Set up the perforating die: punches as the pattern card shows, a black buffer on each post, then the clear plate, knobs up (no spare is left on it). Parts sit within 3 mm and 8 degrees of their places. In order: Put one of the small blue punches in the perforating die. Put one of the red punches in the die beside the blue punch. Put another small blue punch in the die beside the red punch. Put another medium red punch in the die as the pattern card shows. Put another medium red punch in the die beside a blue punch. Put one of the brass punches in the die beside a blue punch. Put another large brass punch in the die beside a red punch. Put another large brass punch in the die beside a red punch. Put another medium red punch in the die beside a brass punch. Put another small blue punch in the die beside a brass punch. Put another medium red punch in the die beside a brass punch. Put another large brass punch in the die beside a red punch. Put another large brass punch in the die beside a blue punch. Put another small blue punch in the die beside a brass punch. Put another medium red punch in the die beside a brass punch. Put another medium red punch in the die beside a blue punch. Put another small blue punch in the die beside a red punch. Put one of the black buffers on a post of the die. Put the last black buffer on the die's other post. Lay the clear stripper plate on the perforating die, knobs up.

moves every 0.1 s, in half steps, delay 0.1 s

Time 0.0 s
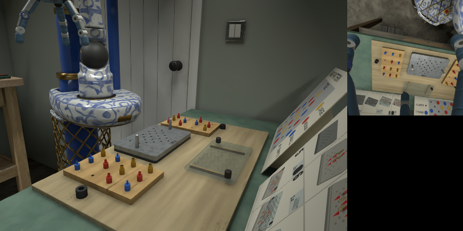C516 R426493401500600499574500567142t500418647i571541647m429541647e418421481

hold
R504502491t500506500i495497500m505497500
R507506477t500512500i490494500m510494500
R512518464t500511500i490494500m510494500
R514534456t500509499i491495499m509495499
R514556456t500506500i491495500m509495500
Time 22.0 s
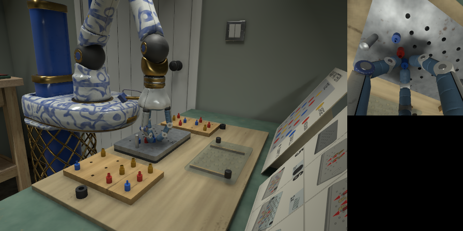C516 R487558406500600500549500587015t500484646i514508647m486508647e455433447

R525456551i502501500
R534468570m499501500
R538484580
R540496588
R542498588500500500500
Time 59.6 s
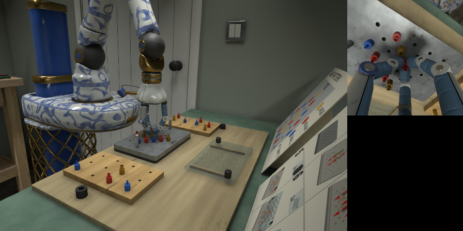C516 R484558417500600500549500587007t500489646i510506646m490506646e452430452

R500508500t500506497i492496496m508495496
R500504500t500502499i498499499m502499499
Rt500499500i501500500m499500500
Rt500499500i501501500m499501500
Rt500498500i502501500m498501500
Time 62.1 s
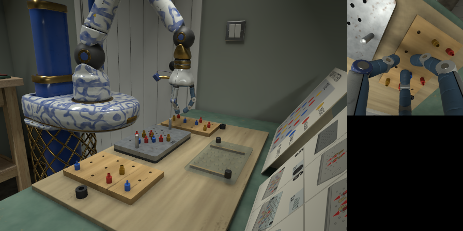C516 R509550454500600499549501587021t500482646i516509646m484509647e455429469

R516530524
R507520509
hold
R498500499
hold
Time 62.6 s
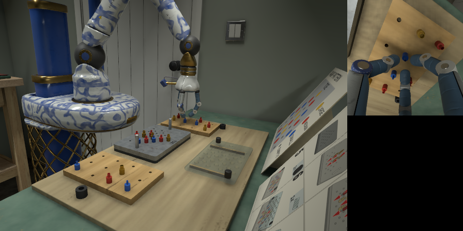C516 R514556461500600500549500587021t500482646i516509646m484509647e461432472

hold
R500510500
R500520500t500502500i498499500m502499500
R498522499t500505500i496498500m504497500
R497520501
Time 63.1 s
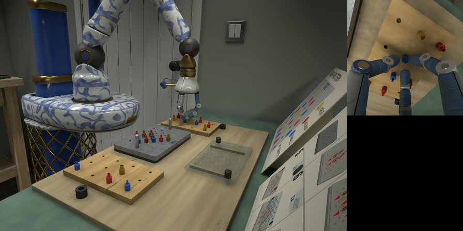C516 R514558461500600500549500587020t500482646i515509646m484509647e463433471

R499512502t500505500i496498500m504497500
R500504500t500505500i496498500m505498500
Rt500505500i496498500m505498500
R500496500t500501499i499499499m502499499
R500482500t500504497i494496496m507496495
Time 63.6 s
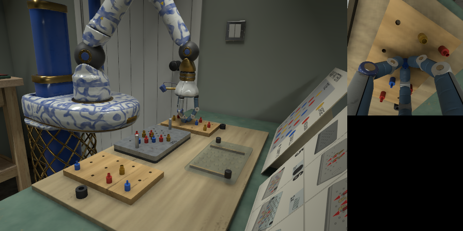C516 R514561461500600500549500587009t500488647i511507647m489507648e465434471

R497464497t500508495i488493493m512493492
R480452479t500511494i486492491m514492491
R463452459t500510495i487493492m513492492
R446466441
R437482431
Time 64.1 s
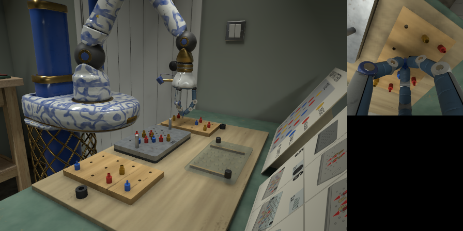C516 R510552457501600500549500587007t500489646i510506646m490506646e456429470

R435494426
R433498425
R432500427
R432502427
R435504426
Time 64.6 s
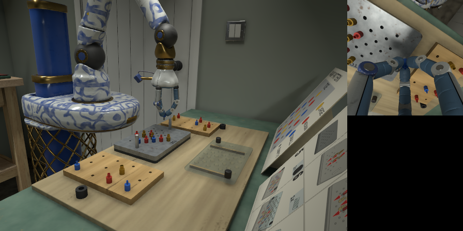C516 R492549437501600500549499587007t500489646i510506646m490505646e445426463

R437508431
R453520451499500502500
R472530469
R489526485
R497516497
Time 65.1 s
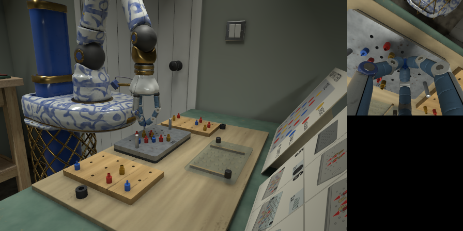C516 R478554421500600500549499587007t500489646i510506646m490505646e444426457

hold
hold
hold
R500500500
R501502498e510502502
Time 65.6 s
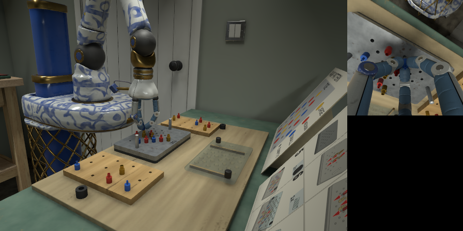C516 R478556421500600500549500587007t500489646i510506646m490505646e446427456

R499506497
R498508499
R498510499
R500510500
R500512500
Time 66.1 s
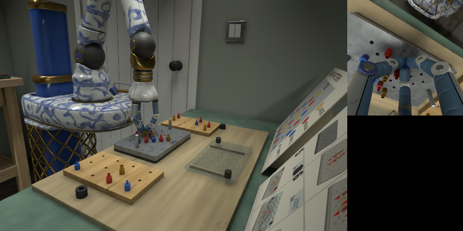C516 R477558420500600500549500587007t500489646i510506646m490505646e448427455

R500510500t500506497i492496496m508495496
Rt500501499i499499499m501499499
Rt500499500i501500500m499500500
Rt500499500i501501500m499501500
Rt500498500i501501500m499501500
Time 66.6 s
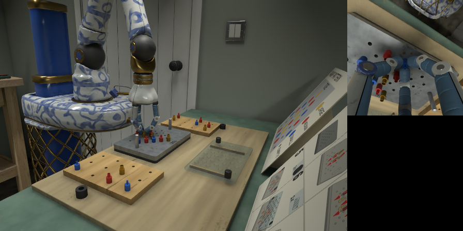C516 R478559421500600500549500587010t500487646i511506646m488506647e449428454

hold
hold
hold
Rt500499500i501501500m499501500
hold
hold
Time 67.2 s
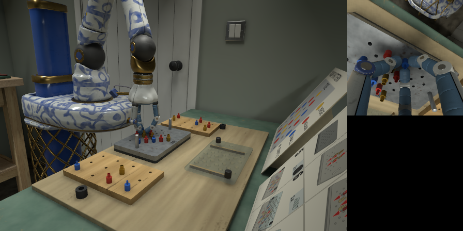C516 R477559420500600500549500587013t500485646i512507646m487507647e449428454

Ri501500500
hold
R500492500
R500474500
R512460507t500497500i502502500m498501500
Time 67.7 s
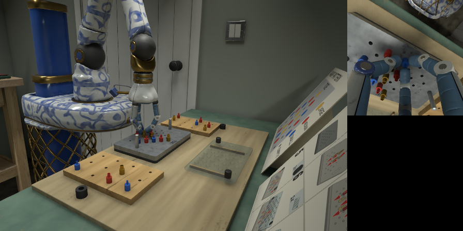C516 R477558420500600500549500587014t500485646i513508646m487508647e449428455

R540456518
R564462528m498501500
R580478537
R589490543
R592498544
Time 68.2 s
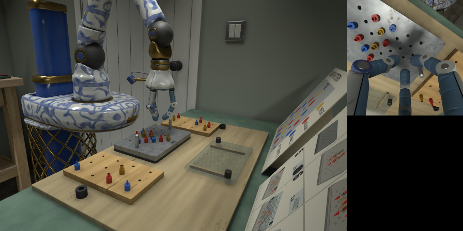C516 R492549428500600500549500587020t500482646i515509646m485509647e447426460

R592500544
R592500544
R592500544
R592502544
R590506543e554532520
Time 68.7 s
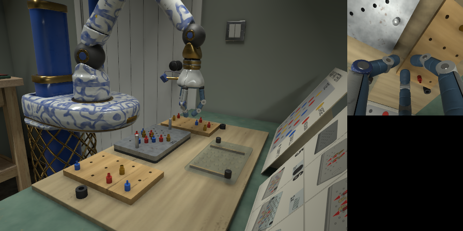C516 R518549440499600500549500587020t500482646i515509646m485509647e460432464

R583516540
R570526535
R544532520
R520530508
R506516502
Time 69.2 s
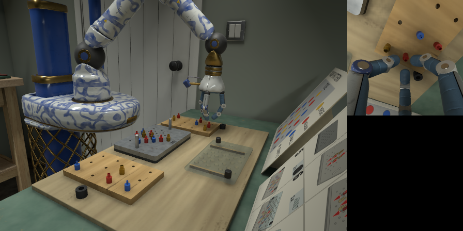C516 R535555449499600500549500587020t500482646i515509646m485509647e474441468

hold
hold
hold
R500510500
R500520500t500502500i498499500m502499500
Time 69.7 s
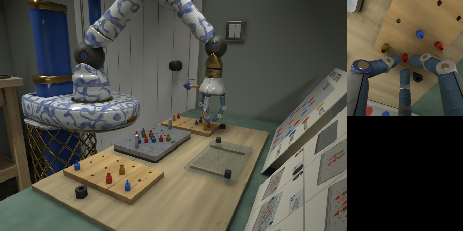C516 R535556449500600500549500587020t500482646i515509646m485509647e475442467

R500524500t500504500i497497500m504498500
R500520500i497497500m504498500
R498512499t500504500i496497500m505497500
Rt500504500i496498500m505497500
R500500500t500504500i496498500m505497500
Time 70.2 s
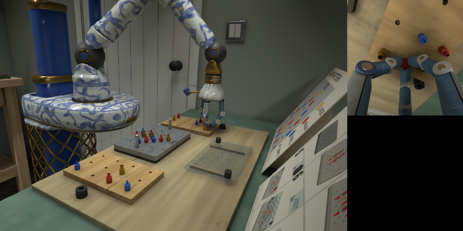C516 R535561449500600500549500587011t500486646i512506647m489506647e478444467

R500496500t500501499i498499499m503498498
R500482500t500504498i493496496m508495495
R497464497t500509495i488493492m513493491
R481452484t500510495i486493492m514492491
R463450468t500507497i491496495m509495495
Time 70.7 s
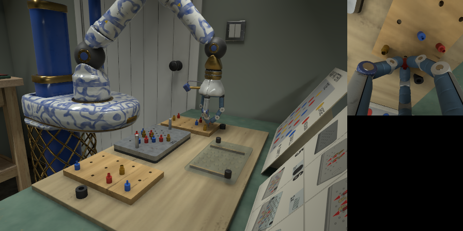C516 R535556448500600500549500587007t500488646i510505646m491505646e476442467

R444464451t500506497
R432482440t500507496i490495494m510495494
R427492436t500509496i489494494m512494493
R427498436t500507497i490495495m511494494
R427500436t500506497i492496495m509495495e471486482
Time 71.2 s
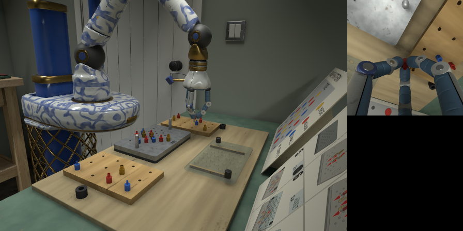C516 R518549433501600500549499587007t500488646i510505646m491505646e464434462

R427500436
R429504436i491495495
R432508440
R451520456
R471528475
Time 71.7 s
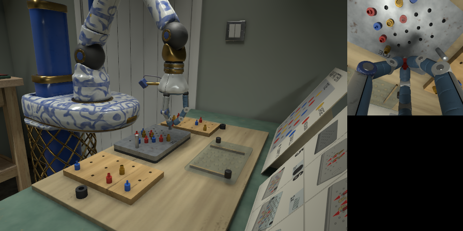C516 R499551417501600500549499587007t500488646i511505646m491505646e456431455

R487524488
R495514496
R500506500
hold
hold
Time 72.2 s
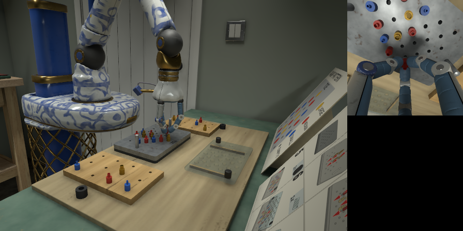C516 R497556414500600500549500587007t500488646i511505646m491505646e458433452

hold
R500502500
R500506500
R500508500
R502510501
R502510501
R500510500
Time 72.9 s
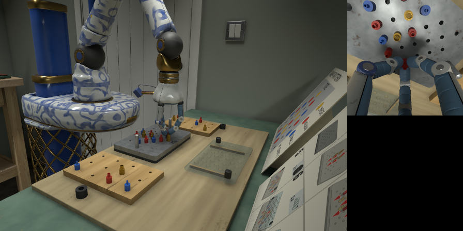C516 R497557414500600500549500587007t500488646i511505646m491505646e459433451

R497510501t500505497i493496496m508496495
R499508502t500502499i497498498m503498498
Rt500499500i501500500m499500500
Rt500499500i501501500m499501500
Rt500498500i501501500m499501500
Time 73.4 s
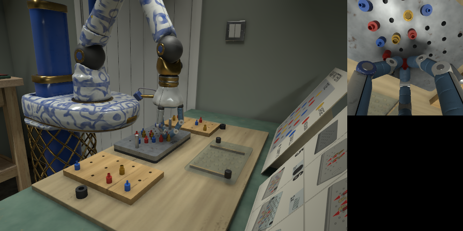C516 R497560415500600500549500587009t500487646i511506646m490506646e460434451

Ri501501500m499501500
hold
Rt500501500
Rt500500501m498501500
Rt500499500i501501500
Rt500499500
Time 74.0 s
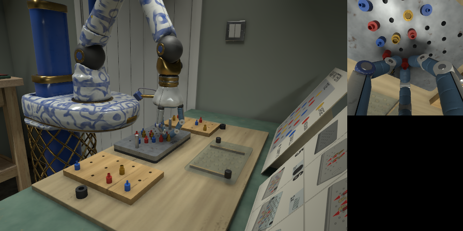C516 R497560415500600500549500587014t500485647i513507646m487507647e460434451

R500498500t500499500
R500484500
R502468501t500498500i502501500m498501500
R524466516t500497500i502502500
R550472536m498501500
R568484551
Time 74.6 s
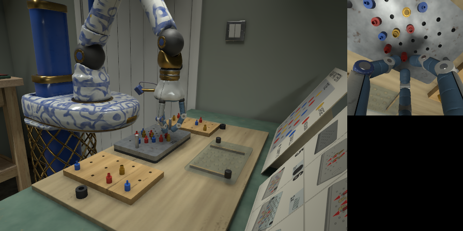C516 R499554416500600500549500587018t500483646i515508646m485508647e458432453

R572494555
R576498557e538516528
R578500558
R574506556
R568510551
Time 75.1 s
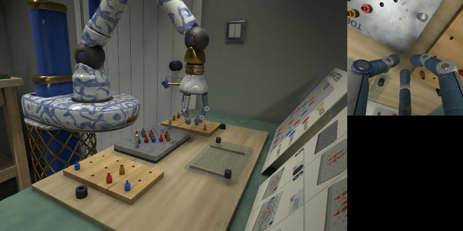C516 R519552431500600500549500587020t500481646i516509646m484509647e466435461

R553516539
R531520524
R513514510
R503506503
R500500500
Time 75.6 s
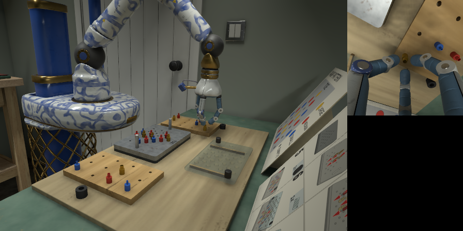C516 R531556440500600500549500587020t500481646i516509646m484509647e474441464

hold
hold
hold
R500510500
R500520500t500502500i498499500m503499500
R500522500t500505500i497498500m505498500
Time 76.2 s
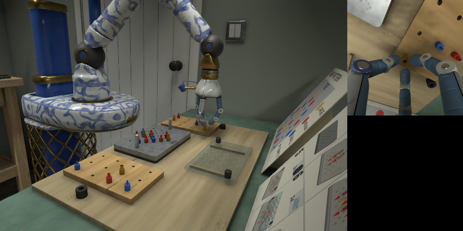C516 R531557440500600500549500587020t500481646i516509646m484509647e474441463

R500520500i497498500m505497500
R500512500t500505500i496497500m505497500
R500504500t500505500i496498500m505497500
Rt500505500i496498500m505497500
R498496499t500502499i498498499m504498498
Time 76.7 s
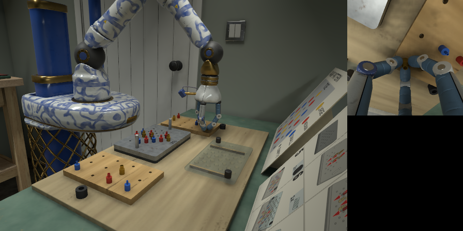C516 R531561440500600500549500587010t500487647i512507647m490506647e476443463

R498480499t500506496i492495495m509495494
R494462498t500509494i487492491m513492490
R471450486t500510494m513492491
R447450472
R425466461
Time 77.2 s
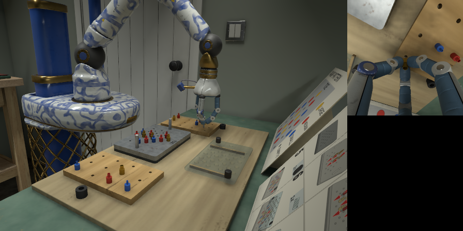C516 R528554439500600500549500587007t500488646i511506646m491505646e471439463

R413486454
R406496451
R406498451
R407502452
R413508454e470490490
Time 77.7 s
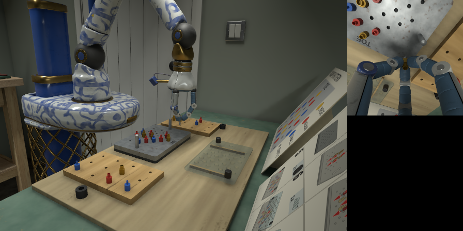C516 R505550427501600500549500587007t500488646i511506646m491505646e456430459

R434520465
R459528479
R480526490
R494516498
hold
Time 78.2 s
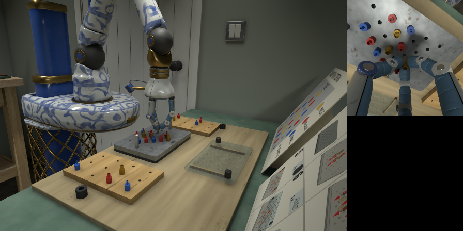C516 R490555418500600500549500587007t500488646i511506646m491505646e453430455

hold
hold
hold
R501502498
R501506498
R503510499
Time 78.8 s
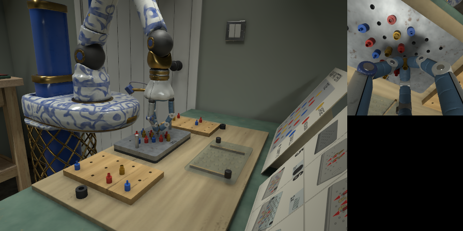C516 R490556418500600500549500587007t500488646i511506646m491505646e454430455

R502510501
R500510500
R500510500t500507497i491495495m510495495
R500506500t500503499i497498499m503498499
Rt500499500i501500500m499500500
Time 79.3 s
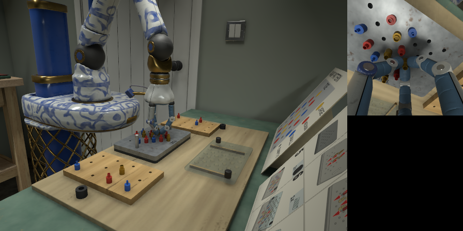C516 R490559418500600500549500587007t500488646i511506646m491505646e456431453

Rt500499500i501501500m499500500
Rt500498499i501501499m499501499
Rm499501499
Ri501500500
hold
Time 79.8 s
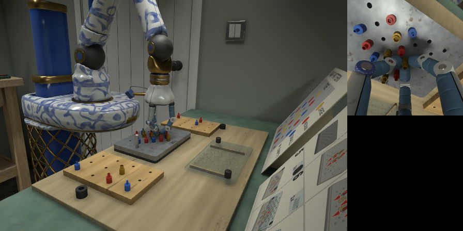C516 R490559418500600500549500587011t500486646i512507646m489506646e456431453

Rt500500501m498501501
Rt500499501m498501501
Ri500501501
Rm498501500
Ri500501500
R500498500
R500482500
R502464505t500497500i503501500m498501500
R507458531
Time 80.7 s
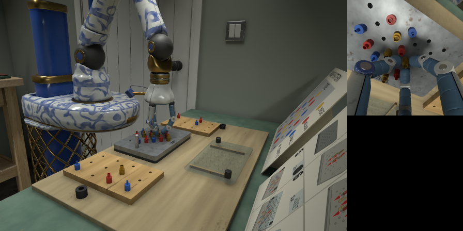C516 R490558418500600500549500587015t500485646i513508646m486508647e455431454

R515460558
R522472578
R523488587
R524496594
R526498595
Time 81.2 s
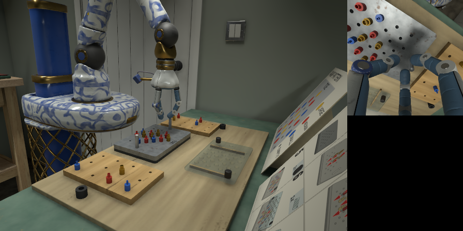C516 R494549434500600499549500587020t500482646i516509646m484509647e448426463

R526502595
R523506592
R521514586
R521522576
R516528552
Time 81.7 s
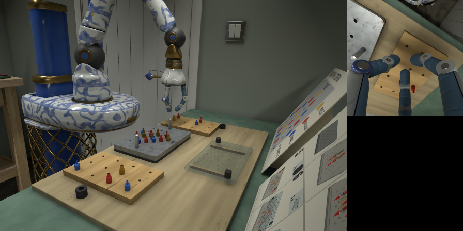C516 R501551460500600499549501587021t500482646i516509646m484509647e449426471

R507530526
R501520509
hold
hold
hold
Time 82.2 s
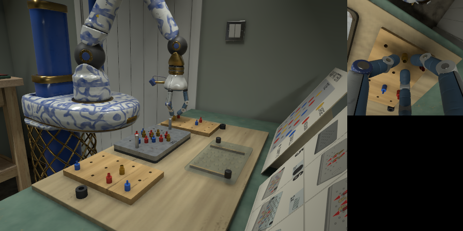C516 R503556467500600500549500587021t500482646i516509646m484509647e455429473

R500508500
R500518500t500502500i498499500m502499500
R498522499t500505500i496498500m504498500
R498520499m504498500
R500512500t500505500i496498500m504498500
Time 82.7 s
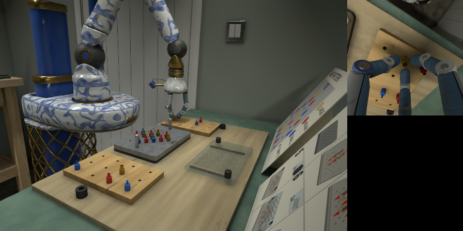C516 R503560467500600500549500587017t500484646i515508647m486508647e457430473

Rt500505500i496498500m505497500
Rt500505500i496498500
R500494500t500501499i499499499m502499499
R500478500t500505497i494496496m507496496
R496460494t500508495i488493493m512493492
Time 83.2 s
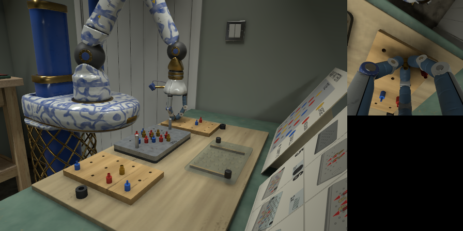C516 R503561467500600500549500587009t500488647i511507647m489506648e458430473

R483450467t500511494i486492491m514492491
R472452437i487493492
R463470416m513493492
R459488405
R456496402e489496480
